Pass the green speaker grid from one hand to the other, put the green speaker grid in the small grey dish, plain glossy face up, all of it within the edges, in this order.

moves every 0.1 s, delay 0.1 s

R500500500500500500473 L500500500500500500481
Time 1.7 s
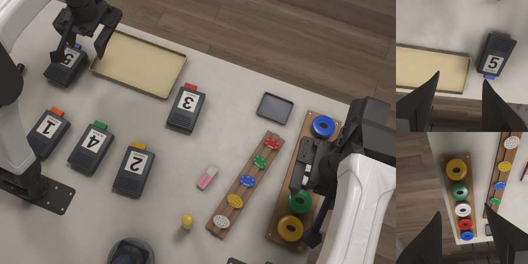C571 R554682277499600499408500540075 L431693370499600498408500539075

R501500501502499500500 L506500496501501499500
R503499504506498499500 L515499490502502499500
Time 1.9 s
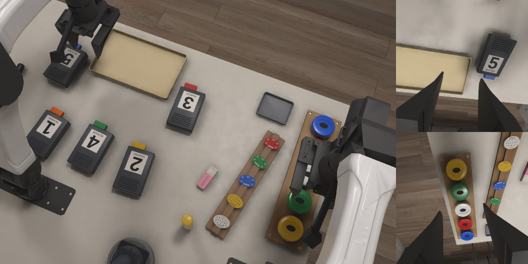C571 R555682277499600499408499540049 L432693370500600498408501540056

R504497506511497499500 L526498482503503498500
R506496508514496498500 L537497476505504496500
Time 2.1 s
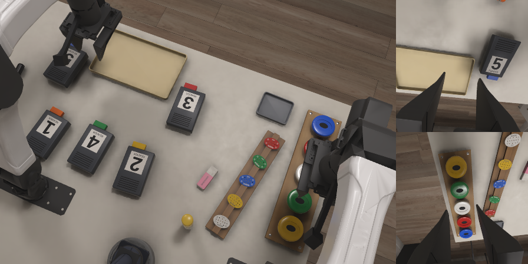C571 R555682278500600504408498539048 L435693368500600499409501541056

R507496509517495498500 L544497473507505495500
R508496510518494498500 L548497470507505495500
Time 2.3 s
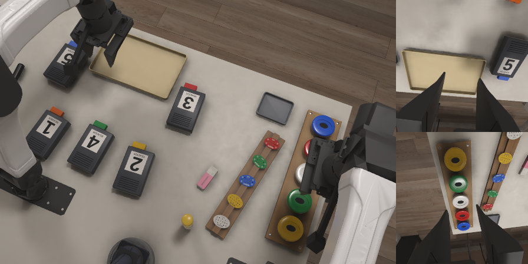C571 R556681280501599514407496536048 L443693363503600503410502544056

R508495509519494498500 L549497469507505496500
R509495509519494498500 L549498467507506496500
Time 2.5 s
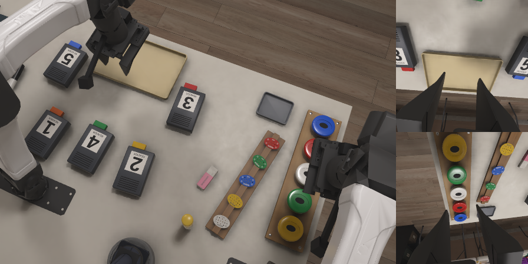C571 R558680282502596529405493530048 L455692355508599508413503548056

R508495509519494498500 L549499466507506495500
R508496510519494498500 L548499465507506495500
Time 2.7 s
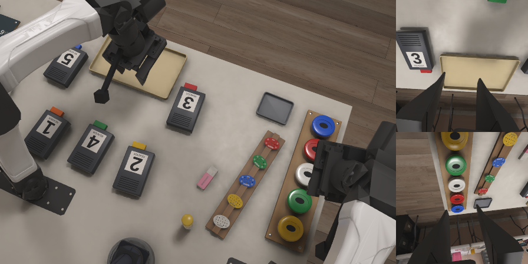C571 R560680283502592538404491526048 L462692350510599511414503552056

R506496510519494498500 L547498466507505496500
R506495510520494497500 L547497467507505496500
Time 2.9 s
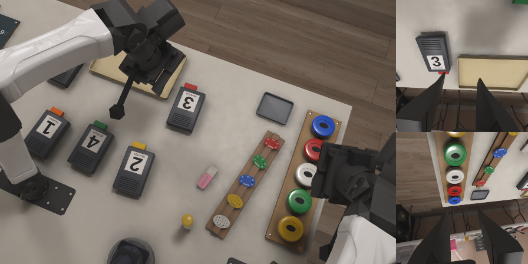C571 R561679285501587550403489521048 L472692343514598515417504555056

R506494509520493497500 L549498468507506495500
R507494509520493498500 L552501467507506495500
